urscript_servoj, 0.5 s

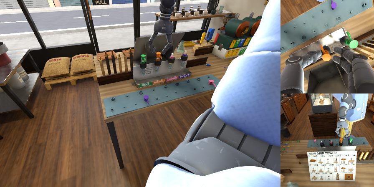R joints -5 130 -8 103 -60 37 78, 592 -705 1046, 6 5 -100, 82 57 8, 37, tips 0 -30 176, 15 29 178, -15 29 178. Torso joints 551. Base. Camera 114 -67 1374, 54 -52 -66, -70 -71 0
servoj([-0.0827, 2.2734, -0.1483, 1.7945, -1.0555, 0.6429, 1.3531])
rq_move(194)
set_thumb([0.000, -0.030, 0.176])
set_index([0.015, 0.029, 0.178])
set_middle([-0.015, 0.029, 0.178])
set_torso([0.551])
set_base([0.000, 0.000, 0.0000])

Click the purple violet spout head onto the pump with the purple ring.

servoj([0.0050, 2.2315, -0.1083, 2.0949, -1.0451, 0.5121, 1.6034])
set_index([0.015, 0.030, 0.177])
set_middle([-0.015, 0.030, 0.178])
